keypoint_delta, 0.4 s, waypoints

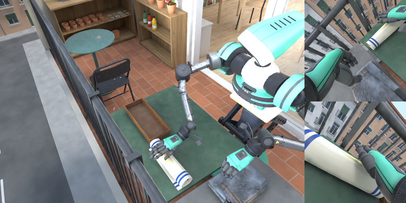R -7 1061 690, -38 89 -24, -76 -46 -46, 30, tips 56 104 74, 26 143 97, 5 154 102, -18 144 98, -39 121 88. L 279 930 528, -8 100 -3, 93 9 35, 35, tips 15 -22 125, 21 -71 125, 4 -72 126, -12 -72 122, -27 -74 109. Base. Camera 1093, -5 68 74, 100 8 0

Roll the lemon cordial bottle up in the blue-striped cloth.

R558519536504502502497498498t500500500i500500499m499499501r500500500l499502497 L500500500504500501495499498t500500500m500500500l499501500
